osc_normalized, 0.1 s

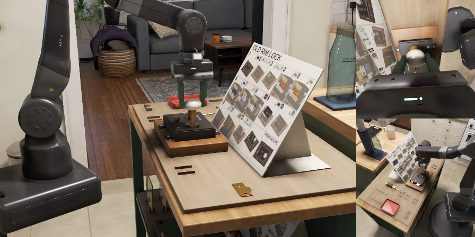R 409 -253 143, 0 0 -100, -91 41 0, 51. Base. Camera -429 -1302 542, 57 76 -31, 80 -61 -2

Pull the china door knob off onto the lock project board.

[-0.038, -0.123, 0.023, 0.000, 0.000, 0.000, 0.18, 0.000, 0.000, 0.000]
